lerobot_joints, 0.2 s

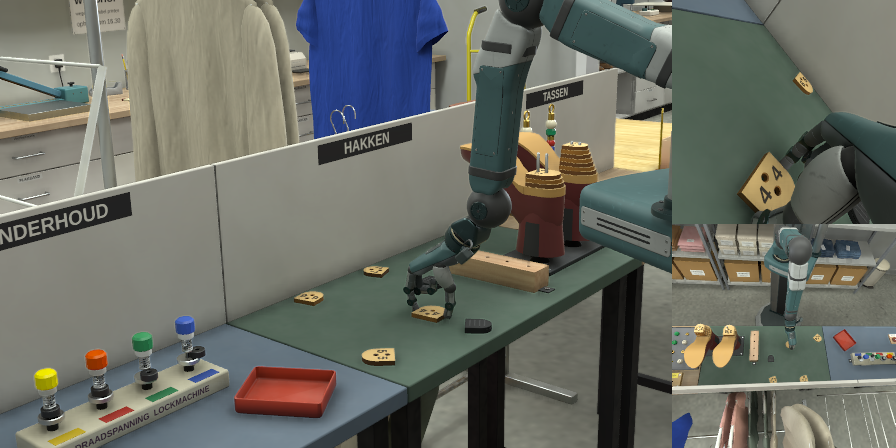R joints -30 57 117 -32 -6, 480 253 815, 3 -5 -100, 83 56 0, 33, tips 15 13 125, 15 78 125, 6 44 69. Torso joints 738. Base. Camera -924 1005 1440, 89 -36 -28, -39 -92 -4
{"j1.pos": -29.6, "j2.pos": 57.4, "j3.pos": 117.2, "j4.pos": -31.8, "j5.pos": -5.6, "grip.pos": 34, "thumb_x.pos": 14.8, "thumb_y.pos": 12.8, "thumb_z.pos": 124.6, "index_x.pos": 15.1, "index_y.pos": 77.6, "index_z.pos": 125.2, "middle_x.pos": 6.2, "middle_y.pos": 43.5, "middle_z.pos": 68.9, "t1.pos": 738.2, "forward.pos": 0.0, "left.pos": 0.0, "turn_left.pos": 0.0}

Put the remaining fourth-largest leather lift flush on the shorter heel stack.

{"j1.pos": -28.5, "j2.pos": 57.7, "j3.pos": 117.7, "j4.pos": -33.1, "j5.pos": 8.2, "grip.pos": 19, "thumb_x.pos": 15.5, "thumb_y.pos": 16.9, "thumb_z.pos": 124.5, "index_x.pos": 15.4, "index_y.pos": 73.5, "index_z.pos": 124.7, "middle_x.pos": 6.2, "middle_y.pos": 43.5, "middle_z.pos": 68.8, "t1.pos": 738.2, "forward.pos": 0.0, "left.pos": 0.0, "turn_left.pos": 0.0}
